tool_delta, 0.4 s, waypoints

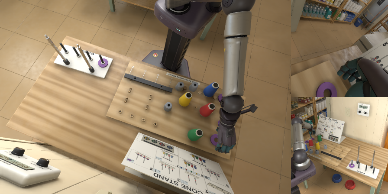R 377 800 80, 0 100 -2, 17 -2 -99, 69, tips 15 5 124, 21 89 126, 4 88 126, -12 89 121, -27 89 109. Base. Camera 871, 2 94 34, 100 -2 0

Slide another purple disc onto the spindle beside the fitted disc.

R501501530500500500501t500500500i500500500m500501500r500500501l500502500 B500500500
